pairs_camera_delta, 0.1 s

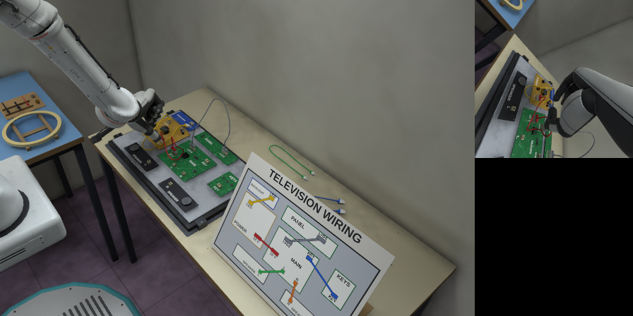R -256 -87 1333, 43 47 77, -36 -70 62, 7, tips 25 46 153, 25 87 155, 9 61 104, -14 57 93, -30 55 84. Base. Camera 967, 0 -74 -67

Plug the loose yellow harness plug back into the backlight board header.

position x=+13 y=-11 z=+10 rotation rx=+3.3 ry=+7.4 rz=+11.3 grip=+3 thumb thumb_x=-1 thumb_y=-3 thumb_z=+1 index index_x=-1 index_y=+2 index_z=+1 middle middle_x=+0 middle_y=+0 middle_z=+0 ring ring_x=+0 ring_y=+0 ring_z=+0 little little_x=+0 little_y=+0 little_z=+1 | base forward=+0 left=+0 turn_left=+0.0
